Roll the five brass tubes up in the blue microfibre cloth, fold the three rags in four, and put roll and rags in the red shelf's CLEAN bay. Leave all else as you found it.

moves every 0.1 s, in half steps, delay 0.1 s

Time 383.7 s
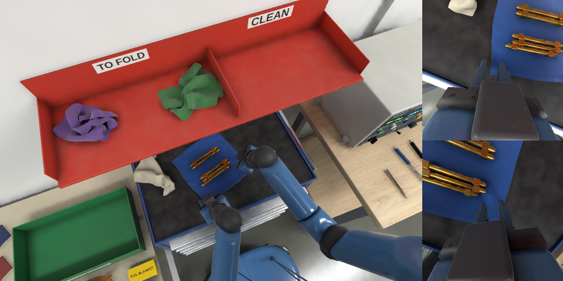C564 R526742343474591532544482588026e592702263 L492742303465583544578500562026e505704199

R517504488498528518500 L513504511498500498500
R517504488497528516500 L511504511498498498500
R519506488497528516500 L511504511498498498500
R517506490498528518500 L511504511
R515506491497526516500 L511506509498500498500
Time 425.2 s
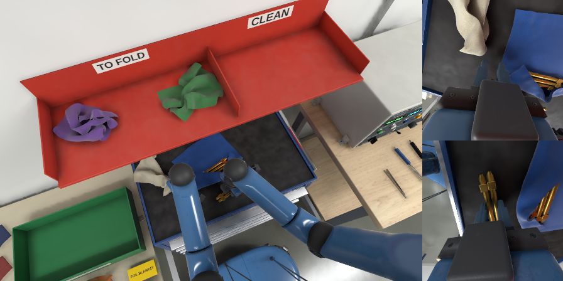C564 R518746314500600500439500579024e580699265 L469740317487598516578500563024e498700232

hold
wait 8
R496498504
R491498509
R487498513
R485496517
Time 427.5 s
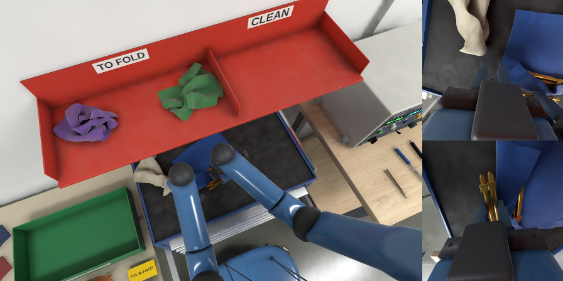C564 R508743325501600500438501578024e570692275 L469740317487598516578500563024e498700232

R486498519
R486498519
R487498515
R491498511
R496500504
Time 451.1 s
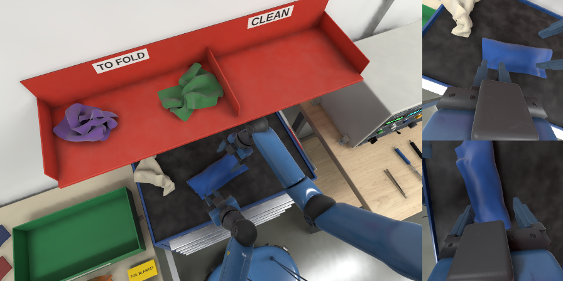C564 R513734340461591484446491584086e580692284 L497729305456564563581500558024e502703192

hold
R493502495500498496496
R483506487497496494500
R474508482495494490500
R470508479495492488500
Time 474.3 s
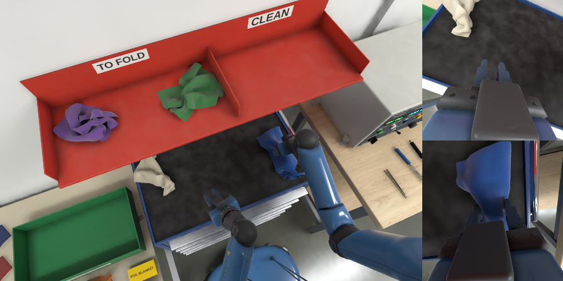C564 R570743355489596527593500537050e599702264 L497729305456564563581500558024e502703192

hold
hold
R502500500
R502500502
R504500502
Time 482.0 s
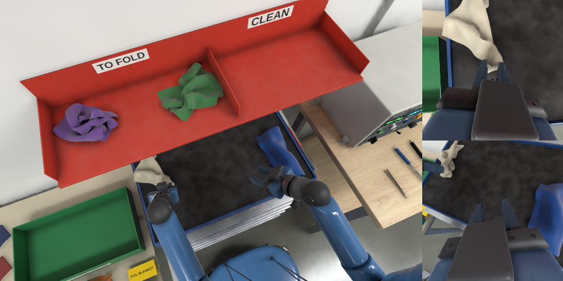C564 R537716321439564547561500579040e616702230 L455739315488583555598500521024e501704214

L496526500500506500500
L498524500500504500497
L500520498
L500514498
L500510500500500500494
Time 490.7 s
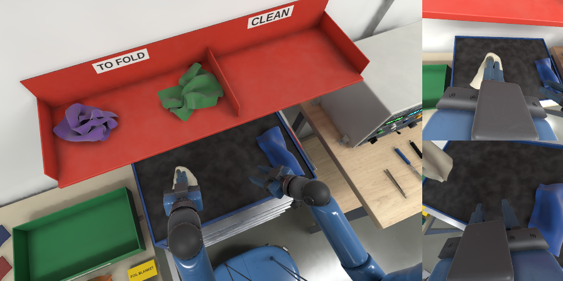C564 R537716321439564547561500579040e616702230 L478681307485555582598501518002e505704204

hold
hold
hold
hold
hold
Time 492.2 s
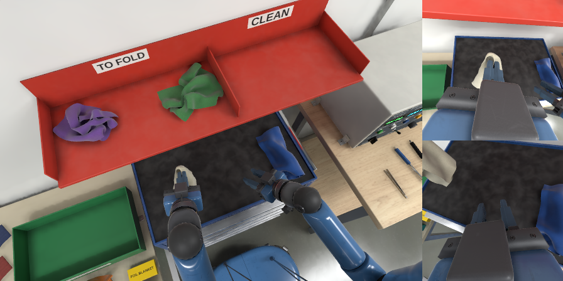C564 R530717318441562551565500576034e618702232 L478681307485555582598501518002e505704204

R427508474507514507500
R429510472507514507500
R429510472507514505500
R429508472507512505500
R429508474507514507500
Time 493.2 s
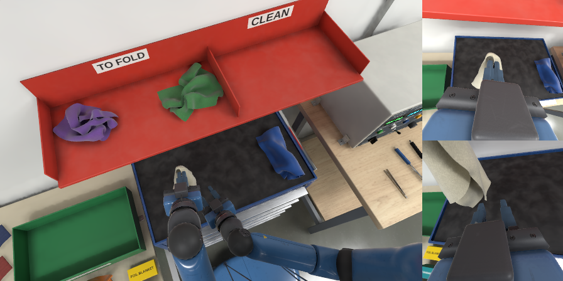C564 R491723306453547575585499553034e597704247 L478682307485555582598501518002e505704204

hold
hold
hold
R500500500
hold
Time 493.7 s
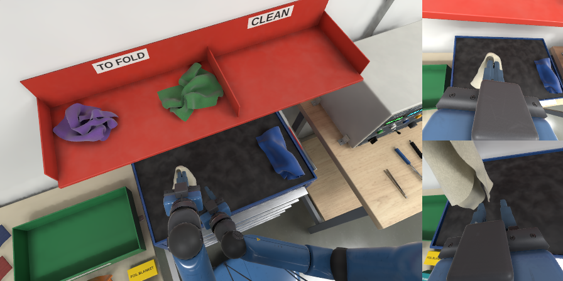C564 R489723306455546576586500551034e594703248 L478681307485555582598501518002e505704204

hold
hold
hold
hold
hold
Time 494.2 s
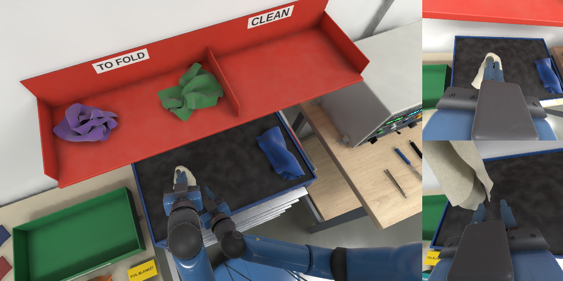C564 R489723306455546576586500551034e594703248 L478682307485555582598501518002e505704204

hold
hold
hold
hold
hold
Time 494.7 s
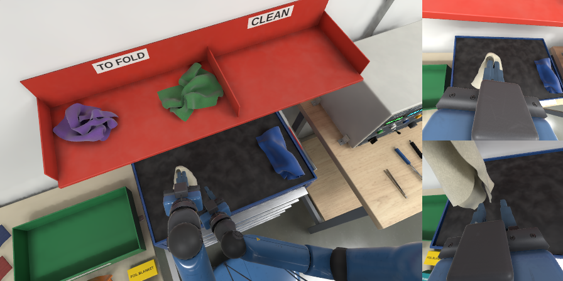C564 R489723306455546576586500551034e594703248 L478682307485555582598501518002e505704204

hold
hold
hold
hold
hold
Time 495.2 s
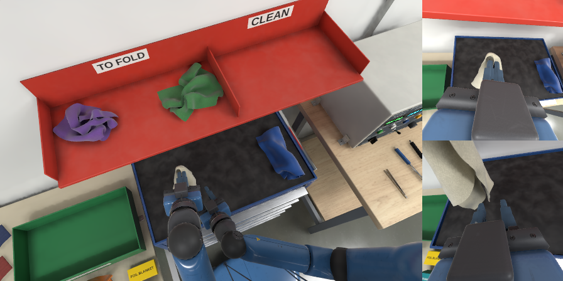C564 R489723306455546576586500551034e594703248 L478681307485555582598501518002e505704204

hold
hold
hold
hold
hold
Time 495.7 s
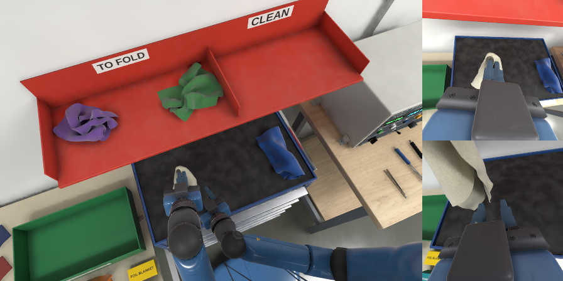C564 R489723306455546576586500551034e594703248 L478681307485555582598501518002e505704204

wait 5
R500500500500500500494
hold
hold
R500498500500500500494
hold
R500500500500500500494
hold
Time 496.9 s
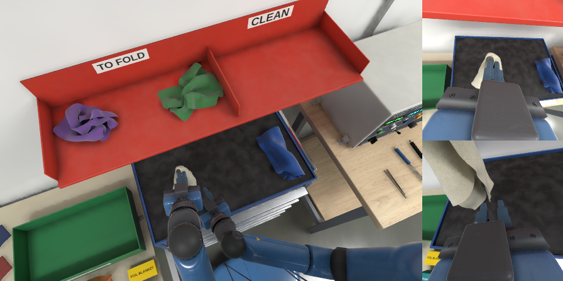C564 R489723306455546576586500551023e594703248 L478681307485555582598501518002e505704204

R500500500502500500494
hold
R502500500500500500496
hold
R500498500500500500497
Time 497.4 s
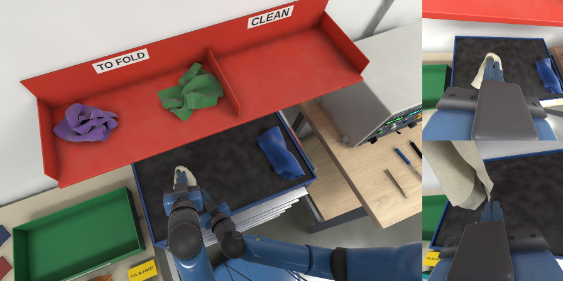C564 R489723306455546576586499551005e594703248 L478681307485555582598501518002e505704204

hold
hold
R500500498
hold
hold
R500500500500500500534
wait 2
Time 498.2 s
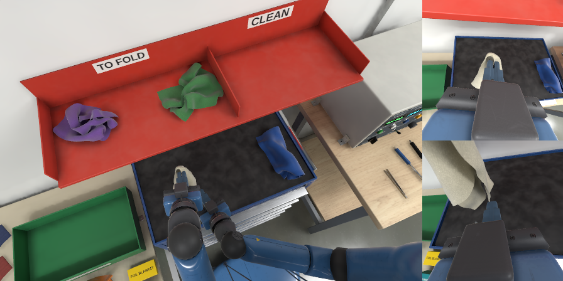C564 R489723306455546576586499551000e594703248 L478681307485555582598501518002e505704204

hold
hold
hold
hold
hold
R495502509502496502500
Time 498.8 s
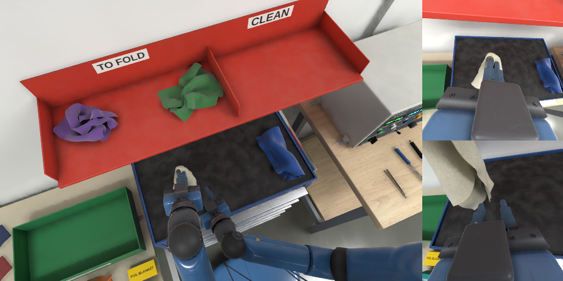C564 R489723306455546576586500551034e594703248 L478681307485555582598501518002e505704204

R489504515504490504500
R486508521504488504500
R482510528504488504500
R479510530504492504500
R480512528
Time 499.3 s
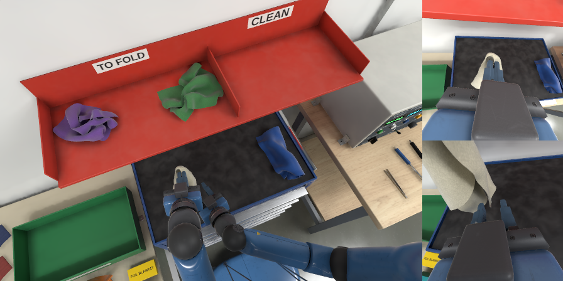C564 R486725310447542574581500558034e594703248 L478681307485555582598501518002e505704204

R484510522
R487508515
R493504507
hold
R502498500
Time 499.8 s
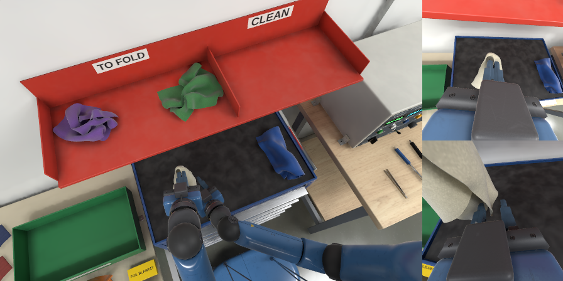C564 R482728316446541574581500559034e590703250 L478682307485555582598501518002e505704204

hold
hold
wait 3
R500500500500500500494
hold
hold
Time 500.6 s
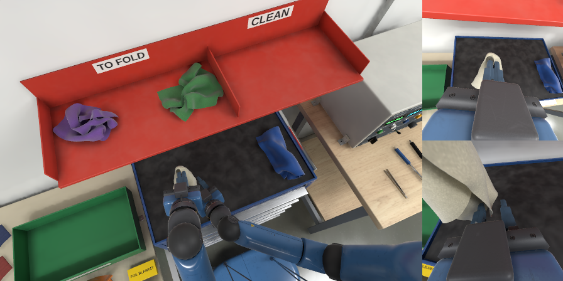C564 R482727316446541574581500559034e590703250 L478682307485555582598501518002e505704204

hold
R500498500500500500494
hold
R500500500500500500494
hold
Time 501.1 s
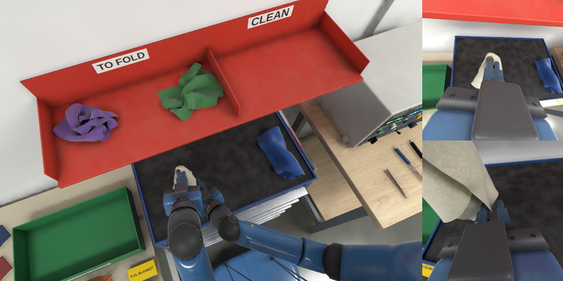C564 R482727316446541574581500559022e590703250 L478681307485555582598501518002e505704204

R500500500500500500494
hold
R500498500500500500497
hold
R500500498500500500497
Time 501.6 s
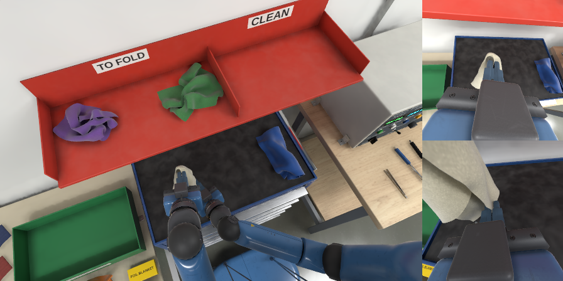C564 R482727316446541574581500559006e590703250 L478681307485555582598501518002e505704204

hold
hold
R502498500500500500504
hold
R500500500
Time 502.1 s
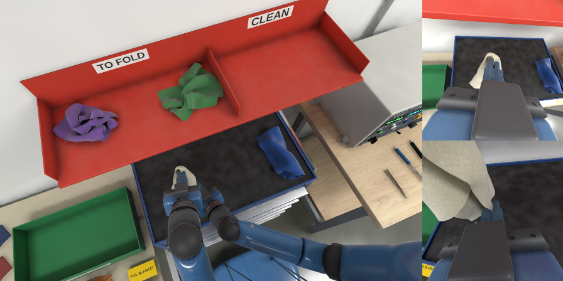C564 R482727316446541574581500559005e590703250 L478682307485555582598501518002e505704204

hold
hold
hold
hold
hold
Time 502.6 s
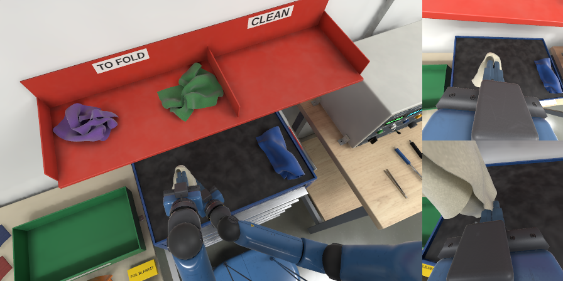C564 R482727316446541574581500559006e590703250 L478681307485555582598501518002e505704204

hold
hold
hold
hold
hold
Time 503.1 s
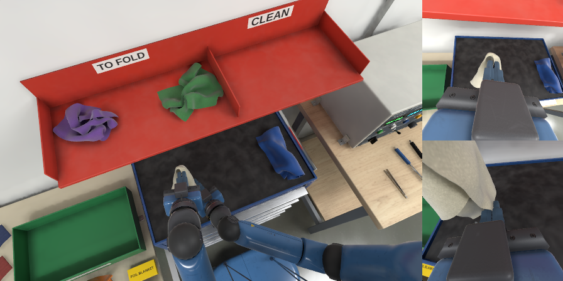C564 R482727316446541574581500559006e590703250 L478681307485555582598501518002e505704204

hold
hold
hold
hold
hold
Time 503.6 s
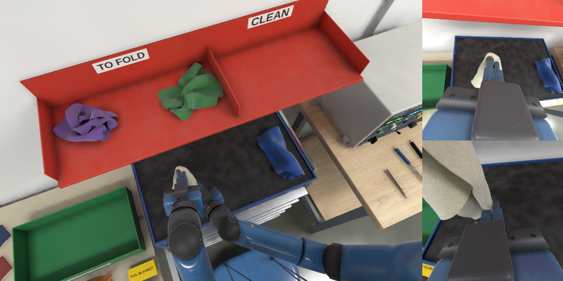C564 R482727316446541574581500559006e590703250 L478682307485555582598501518002e505704204

hold
hold
hold
hold
hold
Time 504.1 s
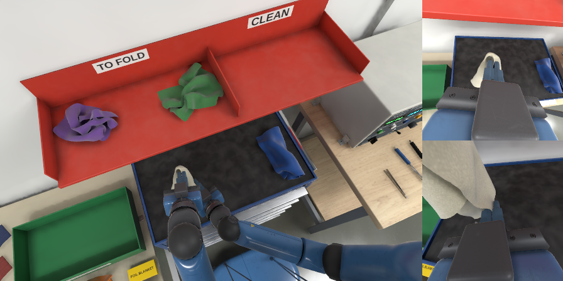C564 R482727316446541574581500559006e590703250 L478681307485555582598501518002e505704204

hold
hold
R504498500
R514494503502498496500 L504498500
R529490507505496491500 L508498501
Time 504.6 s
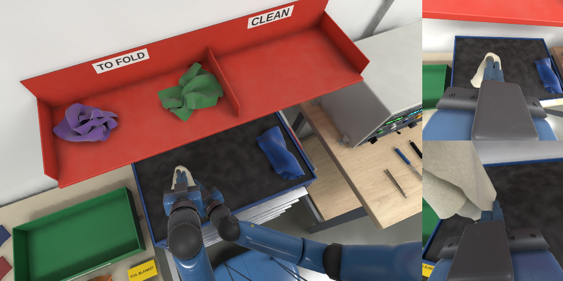C564 R482727316446541574581500559006e590703250 L478682307485555582598501518002e505704204

R545484510507494487500 L512500503500500498500
R557480511509492483500 L514500505
R561480513510490481500 L514500503
R559478513511490483500 L516500503
R559476513511492483500 L516502505498500500500
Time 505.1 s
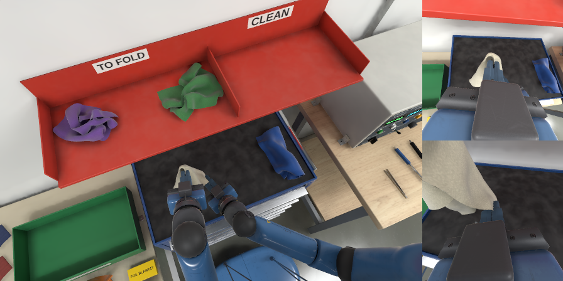C564 R495723318446543573575485564006e601704248 L481682308486555582598500518002e505704204

R557474513510492481500 L519502506
R555472513508490481500 L521504506
R555470513508490481500 L523504508
R555468513508490481500 L525504508
R555470513508490481500 L525504506498500498500
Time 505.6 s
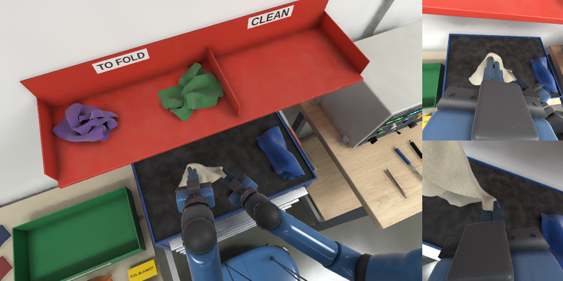C564 R510715322447546571564467569006e611704243 L486683310485556581598500518002e505704205

R555470513508490481500 L525506506
R553468513508490481500 L525506508
R551466513508490481500 L527506508
R551466513508490481500 L527508508498502500500
R551464511506490481500 L529508509
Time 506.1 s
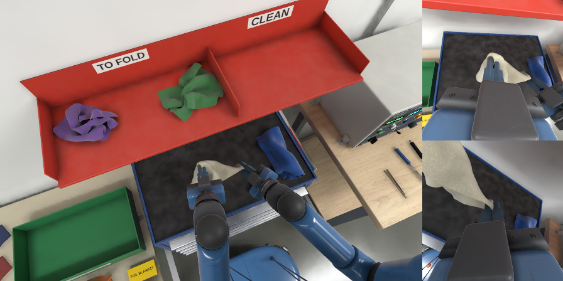C564 R526706326449550570550451572006e615703238 L493684312486557581598500518002e505704205

R551462511506490481500 L531508509
R549460512506488481500 L531510509498500498500
R547460512507488483500 L531510509
R539468511505492486500 L525506508
R529478507503494488500 L518504504
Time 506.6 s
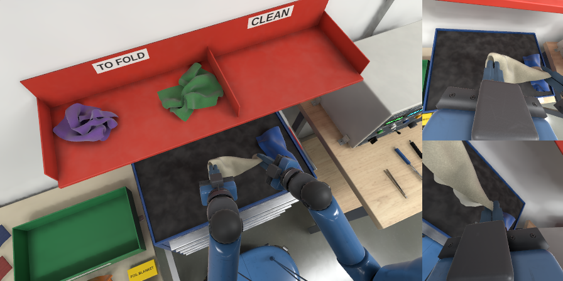C564 R540696329450554567532439573006e614703236 L502687315486559580598499517002e505704207

R514488505 L508502501
L502500500
hold
hold
R500498500
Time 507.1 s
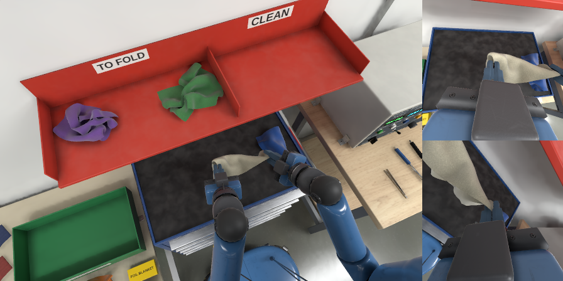C564 R544693330451556567527437573006e612703237 L504687315487559580599499517002e505704207

hold
hold
hold
L500500500
hold
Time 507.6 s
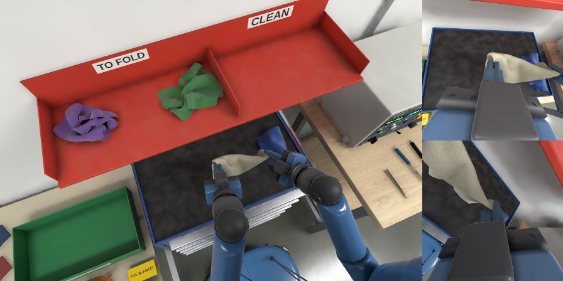C564 R544693330451556567527437573006e612703237 L504687315487559580599499517002e505704207

hold
hold
hold
hold
hold
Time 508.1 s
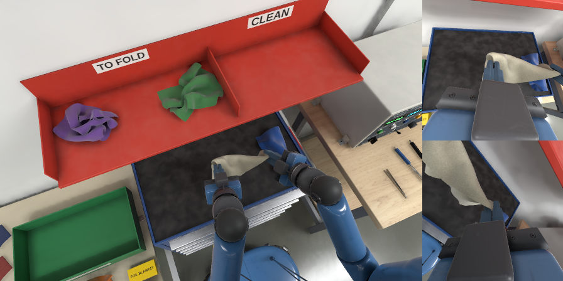C564 R544693330451556567527437573006e612703237 L504687315487559580599499517002e505704207

hold
hold
hold
hold
hold
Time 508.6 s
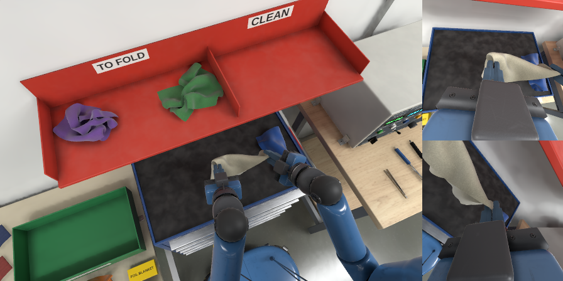C564 R544693330451556567527437573006e612703237 L504687315487559580599499517002e505704207

hold
hold
hold
hold
hold
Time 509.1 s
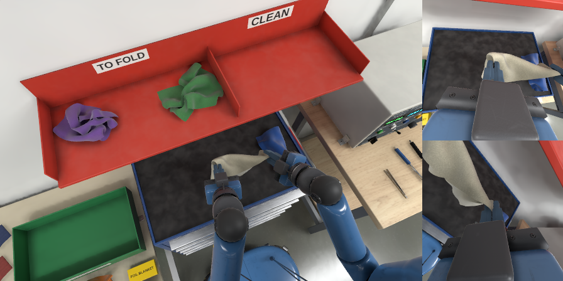C564 R544693330451556567527437573006e612703237 L504687315487559580599499517002e505704207

hold
hold
hold
hold
hold
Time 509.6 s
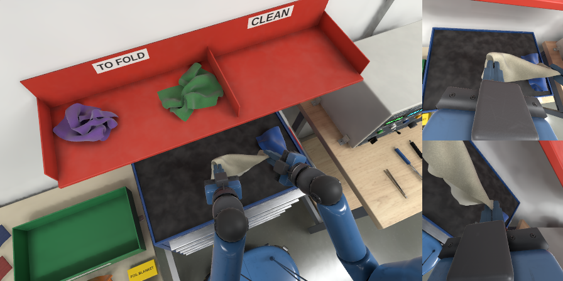C564 R544693330451556567527437573006e612703237 L504687315487559580599499517002e505704207

hold
hold
hold
hold
hold
